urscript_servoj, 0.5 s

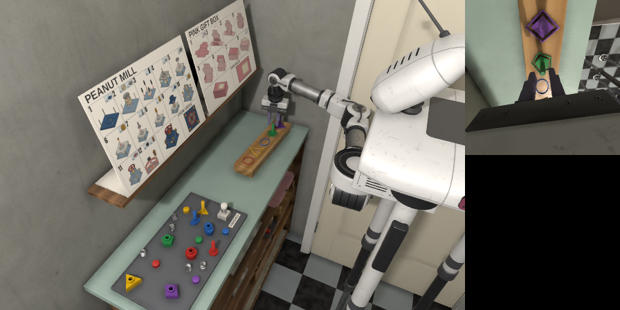R joints 86 94 -85 75 -88 96 -109, 646 -455 111, -1 0 -100, -99 -15 1, 26. Torso joints 613. Base. Camera 233 817 1015, 34 -69 -64, -90 -44 1
servoj([1.4987, 1.6347, -1.4904, 1.3153, -1.5350, 1.6691, -1.9040])
rq_move(196)
set_torso([0.613])
set_base([0.000, 0.000, 0.0000])

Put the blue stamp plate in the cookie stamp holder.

servoj([1.4998, 1.6469, -1.4314, 1.5963, -1.5066, 1.7129, -1.6855])
set_torso([0.618])
set_base([0.000, 0.000, -0.0001])
